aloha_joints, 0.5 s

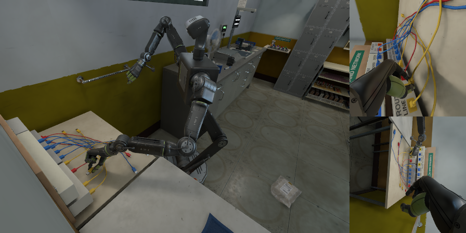R joints -25 134 3 131 -57 -10 109, 446 -218 247, 67 -7 -73, 9 100 -1, 13, tips 15 27 125, 15 67 125, 6 44 74, -10 40 66, -22 39 59. L joints 28 43 -26 82 37 -40 -43, 617 385 61, 49 47 -73, -69 72 0, 2, tips 19 -34 124, 16 -57 126, 6 -45 63, -10 -43 56, -22 -42 51. Torso joints 426. Base. Camera 364 913 763, -20 -78 -59, -98 19 9
[0.480, 0.747, -0.457, 1.434, 0.640, -0.696, -0.751, 0.02, 0.019, -0.034, 0.124, 0.016, -0.057, 0.126, 0.006, -0.045, 0.063, -0.010, -0.043, 0.056, -0.022, -0.042, 0.051, -0.440, 2.343, 0.050, 2.294, -0.989, -0.167, 1.903, 0.14, 0.015, 0.027, 0.125, 0.015, 0.067, 0.125, 0.006, 0.044, 0.074, -0.010, 0.040, 0.066, -0.022, 0.039, 0.059, 0.426, 0.000, 0.000, 0.000]

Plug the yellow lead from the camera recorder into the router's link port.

[0.515, 0.757, -0.491, 1.359, 0.739, -0.639, -0.849, 0.00, 0.018, -0.050, 0.118, 0.019, -0.042, 0.120, 0.006, -0.046, 0.062, -0.010, -0.044, 0.056, -0.022, -0.043, 0.050, -0.440, 2.344, 0.050, 2.295, -0.989, -0.168, 1.903, 0.13, 0.015, 0.028, 0.124, 0.015, 0.067, 0.125, 0.006, 0.043, 0.074, -0.010, 0.040, 0.066, -0.021, 0.039, 0.060, 0.426, 0.000, 0.000, 0.001]
